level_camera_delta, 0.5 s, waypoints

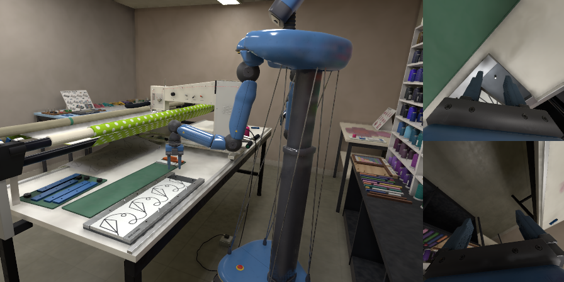R 604 359 1959, 9 91 41, -74 -21 64, 94. L -182 504 1349, 0 100 0, 98 0 18, 46. Base. Camera 1422, 1 25 97, 100 -5 0

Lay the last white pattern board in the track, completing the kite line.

R500500499 L468500595501613500500 B500500500
